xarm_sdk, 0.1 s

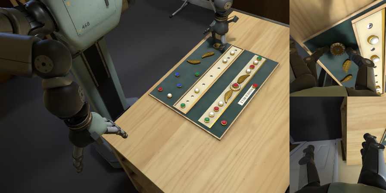R 509 -327 263, 0 0 -100, 0 100 0, 126, tips 0 -75 145, 23 74 147, 0 74 147, -23 74 147. L 400 472 30, 0 1 -100, 87 -49 0, 44, tips 0 31 145, 23 -102 129, 0 -31 147, -23 -103 129. Base. Camera 849 -377 822, -51 36 -78, 71 69 -15
right.set_servo_cartesian([509.4, -327.1, 263.3, 179.9, -0.1, 180.0])
right.set_gripper_position(850)
right.move_thumb(0.0, -75.3, 145.1)
right.move_index(23.0, 73.6, 146.7)
right.move_middle(0.0, 73.6, 146.7)
right.move_ring(-23.0, 73.6, 146.7)
left.set_servo_cartesian([400.0, 471.6, 29.9, -179.9, -0.5, 60.7])
left.set_gripper_position(298)
left.move_thumb(0.0, 31.3, 145.4)
left.move_index(23.0, -102.4, 129.0)
left.move_middle(0.0, -30.6, 146.9)
left.move_ring(-23.0, -102.6, 129.0)
base.move(0.0, 0.0, 0.0)

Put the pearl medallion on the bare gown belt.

right.set_servo_cartesian([510.1, -326.4, 263.2, 179.9, -0.2, 180.0])
left.set_servo_cartesian([400.0, 471.3, 26.1, -179.9, -0.3, 60.7])
left.set_gripper_position(183)
left.move_thumb(0.0, 25.3, 145.3)
left.move_index(23.0, -102.5, 128.9)
left.move_middle(0.0, -24.7, 146.9)
left.move_ring(-23.0, -102.7, 129.0)
base.move(0.1, -0.1, 0.0)
